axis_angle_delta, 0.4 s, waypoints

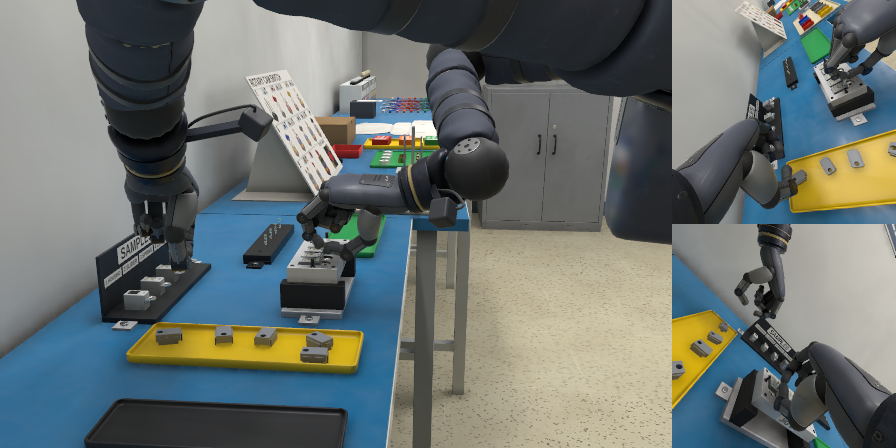R 470 9 77, 55 -2 -83, 80 29 52, 0, tips 18 37 106, 19 52 108, 7 44 64, -10 42 58, -22 41 52. L 557 167 90, 0 0 -100, -56 83 0, 10, tips 18 -29 107, 17 -65 108, 6 -44 74, -10 -41 66, -21 -39 59. Base. Camera 73 739 331, 44 -86 -26, -89 -45 -1

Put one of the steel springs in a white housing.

right position: 0.3 0.1 -0.2; rotation: -0.31 0.95 0.00 13.9; gripper: 0.0; thumb: 0.1 0.4 -0.1; index: 0.1 -0.4 -0.2; middle: 0.0 0.0 0.0; ring: 0.0 0.0 0.0; little: 0.1 -0.1 0.1
left position: 0.0 0.0 0.0; rotation: 0.23 0.89 -0.39 0.2; gripper: 1.1; thumb: 0.0 0.0 0.0; index: 0.0 0.0 0.0; middle: 0.0 -0.1 -0.1; ring: 0.0 0.0 0.0; little: 0.0 0.0 0.0
base: 0.0 0.0 0.0
